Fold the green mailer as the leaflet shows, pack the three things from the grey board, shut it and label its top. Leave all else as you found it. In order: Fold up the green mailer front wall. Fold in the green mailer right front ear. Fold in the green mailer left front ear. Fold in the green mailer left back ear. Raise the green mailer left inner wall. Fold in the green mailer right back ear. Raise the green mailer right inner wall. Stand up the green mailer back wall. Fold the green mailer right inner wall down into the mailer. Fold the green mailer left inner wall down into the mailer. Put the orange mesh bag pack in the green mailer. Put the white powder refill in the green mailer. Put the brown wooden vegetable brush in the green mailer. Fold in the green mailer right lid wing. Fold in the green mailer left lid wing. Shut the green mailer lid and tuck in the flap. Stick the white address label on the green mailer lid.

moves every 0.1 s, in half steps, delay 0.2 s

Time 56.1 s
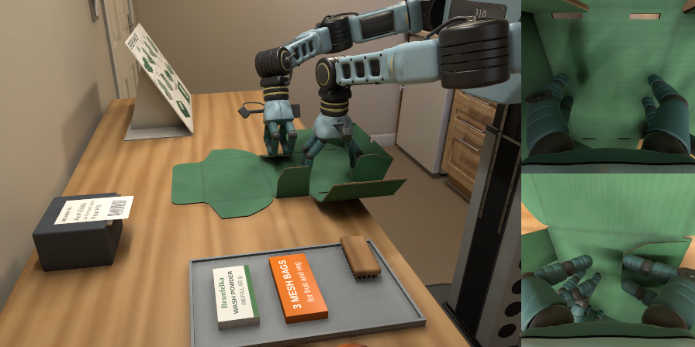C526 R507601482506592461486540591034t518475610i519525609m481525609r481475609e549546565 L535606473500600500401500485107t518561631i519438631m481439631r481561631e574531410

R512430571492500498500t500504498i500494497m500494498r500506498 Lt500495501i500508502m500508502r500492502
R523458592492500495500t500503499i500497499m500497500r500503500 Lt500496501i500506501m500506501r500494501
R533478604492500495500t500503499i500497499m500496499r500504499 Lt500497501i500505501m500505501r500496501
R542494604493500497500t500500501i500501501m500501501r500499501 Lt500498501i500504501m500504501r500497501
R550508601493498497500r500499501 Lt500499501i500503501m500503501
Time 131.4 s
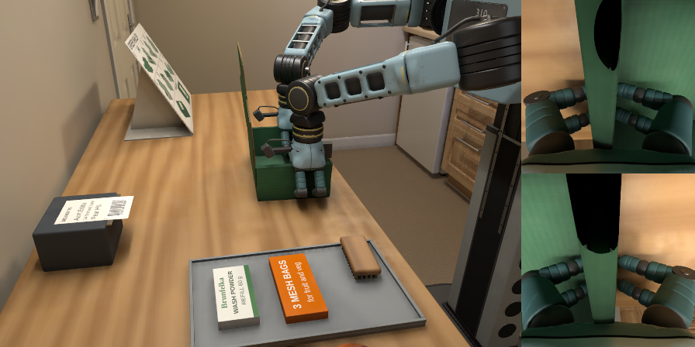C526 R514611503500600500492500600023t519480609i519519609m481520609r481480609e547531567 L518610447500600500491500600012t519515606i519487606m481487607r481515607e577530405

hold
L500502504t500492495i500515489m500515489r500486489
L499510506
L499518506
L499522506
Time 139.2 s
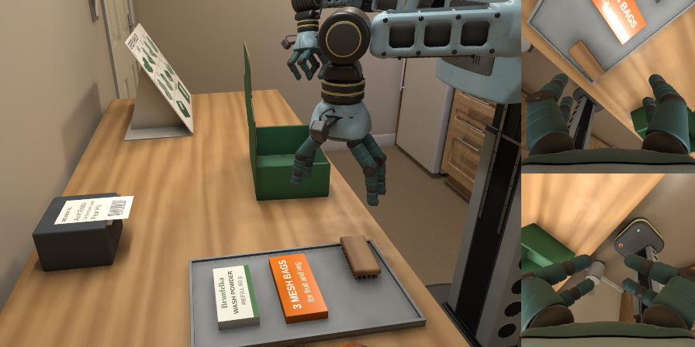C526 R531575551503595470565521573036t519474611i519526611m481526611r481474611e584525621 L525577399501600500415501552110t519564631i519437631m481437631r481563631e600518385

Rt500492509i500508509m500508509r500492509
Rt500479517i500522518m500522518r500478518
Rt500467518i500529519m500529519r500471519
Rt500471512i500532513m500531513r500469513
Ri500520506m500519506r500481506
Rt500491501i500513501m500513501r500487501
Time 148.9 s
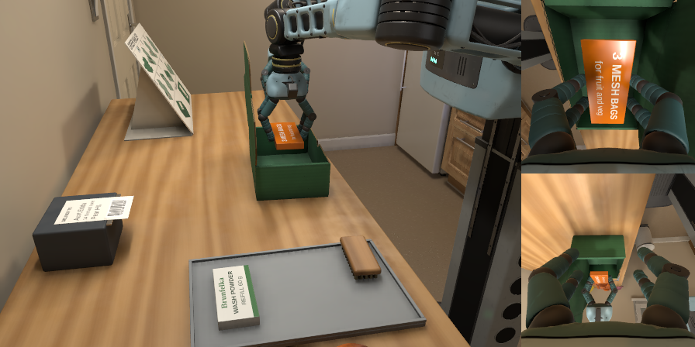C526 R513575527504582443600500507078t519453631i519547632m481547632r481453631e574529601 L509583472500600500400500492052t519534630i519466631m481465631r481534631e550516408

hold
hold
hold
L503534498e495510508
L503570498
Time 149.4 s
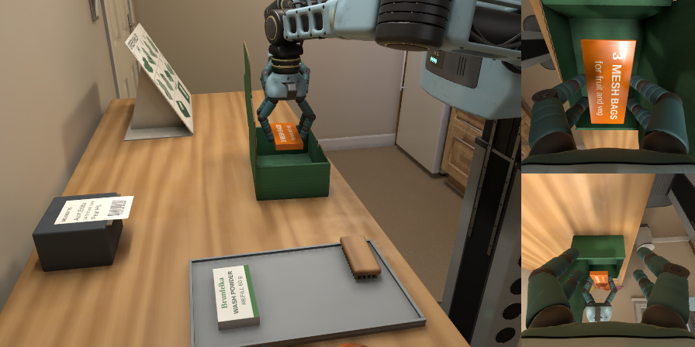C526 R513575527504582443600500507078t519453631i519547632m481547632r481453631e574529601 L509583472500600500400500492052t519534630i519466631m481465631r481534631e550516408

L505596497
L503594498500502500500
L503576498
L503552498
L503530498501500502500
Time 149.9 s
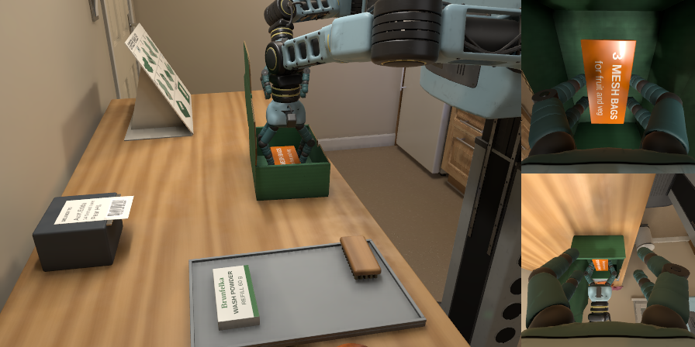C526 R513575527504582443600500507078t519453631i519547632m481547632r481453631e574529601 L509600472500600499400500493052t519534630i519466631m481465631r481534631e548522409

L503516498t500494500i500511499m500510499r500490499
Lt500498500i500504500m500503500r500497500
Lt500501500i500499500m500499500r500501500
Lt500503500i500497500m500497500r500503500
Lt500505500i500495500m500495500r500505500
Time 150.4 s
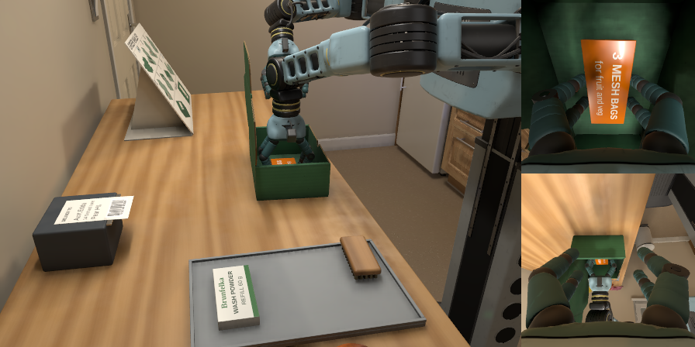C526 R513575527504582443600500507078t519453631i519547632m481547632r481453631e574529601 L509605472500600500400500493054t519535631i519465631m481464631r481535631e548526410

Lt500506500i500495500m500495500r500506500
Lt500504500m500495500r500504500
Li500498500m500495500
L502496499t500502500i500497500m500494500r500503500
L502480499m500497500
L502462499m500499500
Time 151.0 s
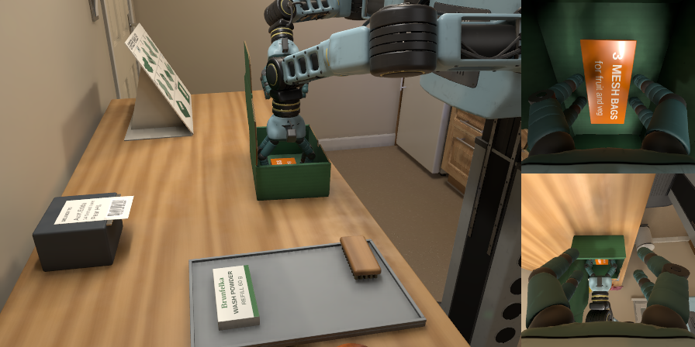C526 R513575527504582443600500507078t519453631i519547632m481547632r481453631e574529601 L509606472500600500400500493065t519541631i519459631m481459631r481540631e548526410

L503442498m500501500
L503430498
L502424496
L503424493
L505428471
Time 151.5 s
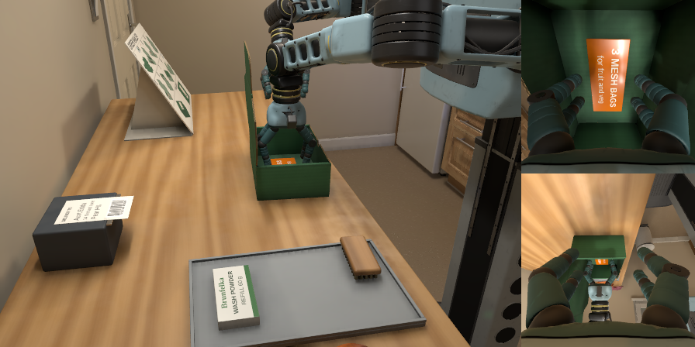C526 R513575527504582443600500507078t519453631i519547632m481547632r481453631e574529601 L509597472500600500400500493069t519542631i519457631m481456631r481543631e549522408

L507436444500498500500
L507456410
R502498496500500500500 L509480388500496500500
L511496377
L510502375
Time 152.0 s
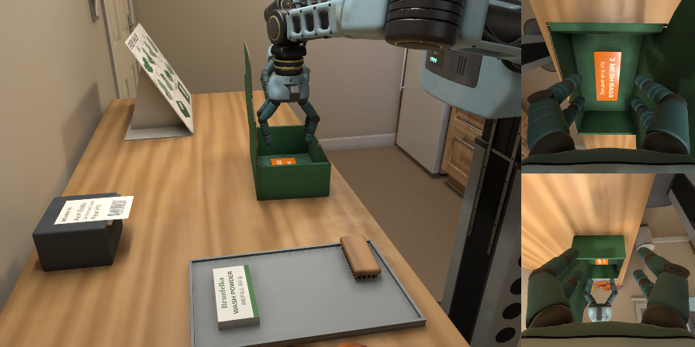C526 R513575527504582443600500507078t519453631i519547632m481547632r481453631e574529601 L510581463499600500400499492069t519542631i519457631m481457631r481543631e552514400

L509502373498498501500e552496417
L508504374
L505506374498496501500
L499508375
R503498498500500500500 L484512378
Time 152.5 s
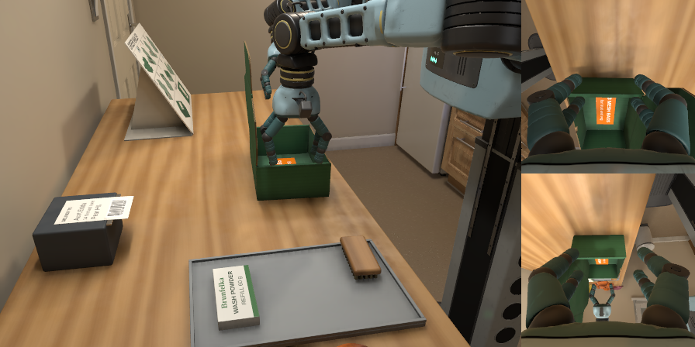C526 R513575527504582443600500507078t519453631i519547632m481547632r481453631e574529601 L511581435498600500400498490069t519542631i519457631m481457631r481543631e563514379

L470516382498498501500
L456518386498496501500
L449518390
L445518391498496501500
L443516392
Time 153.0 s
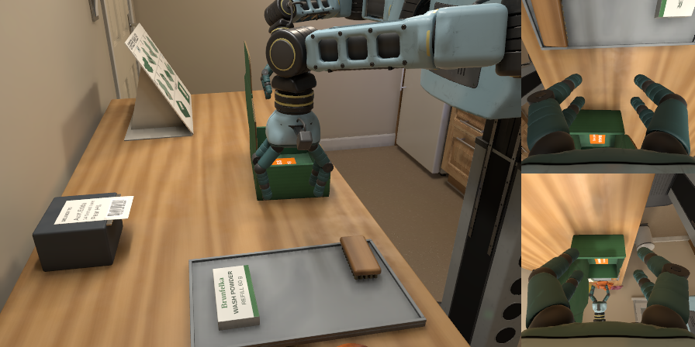C526 R513575527504582443600500507078t519453631i519547632m481547632r481453631e574529601 L507584408498600500401498488069t519542631i519457631m481457631r481543631e573518368

L443518392
L444518393498498504500
L444518393498496504500
L446516400
L463512431
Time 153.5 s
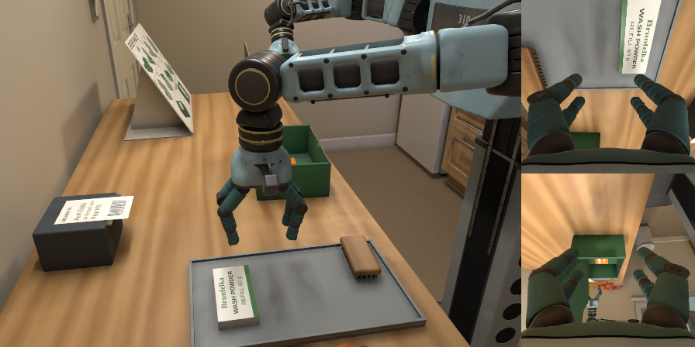C526 R513575527504582443600500507078t519453631i519547632m481547632r481453631e574529601 L494588383498600500401498486069t519542631i519457631m481457631r481543631e570523370

L482506469
hold
hold
L503498501
hold
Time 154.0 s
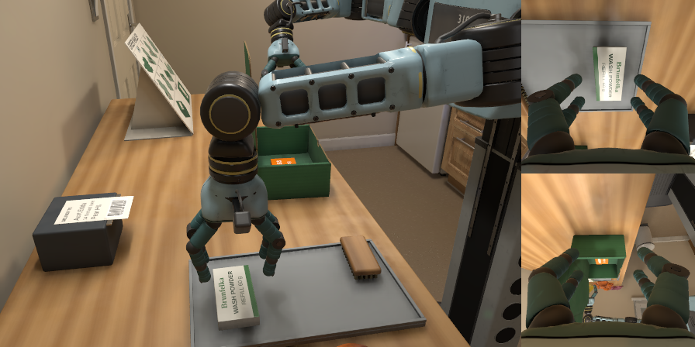C526 R513575527504582443600500507078t519453631i519547632m481547632r481453631e574529601 L486591370497600500401497485069t519542631i519457631m481457631r481543631e564526375

hold
L500528500t500503500i500497500m500498500r500503500
L498554501
L500568500
L502560499
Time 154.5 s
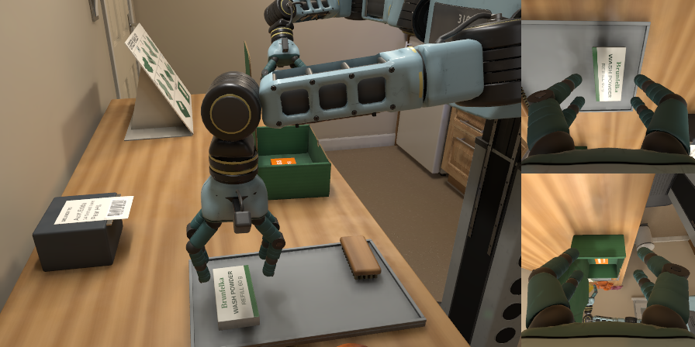C526 R513575527504582443600500507078t519453631i519547632m481547632r481453631e574529601 L486592370497600499401497485070t519543631i519457631m481456631r481543631e564527375

L503540501
L503520501
L503508501
hold
hold
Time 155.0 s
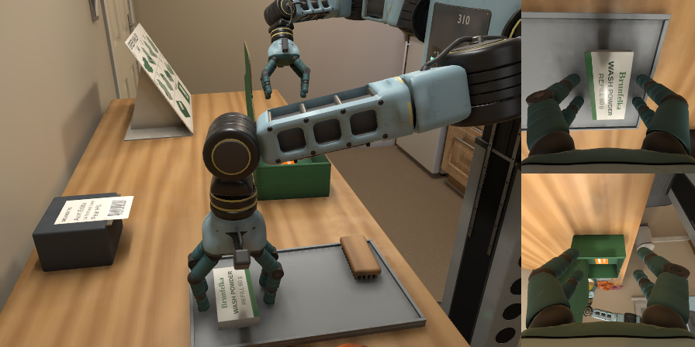C526 R513575527504582443600500507078t519453631i519547632m481547632r481453631e574529601 L485604370497600500401497485075t519545631i519455631m481455631r481545631e562533377

Lt500493500i500506500m500506500r500494500
Lt500487500i500512500m500512500r500488500
Lt500487500i500512500m500512500r500488500
Lt500488500i500512500m500512500r500488500
Lt500499500i500502500m500502500r500498500
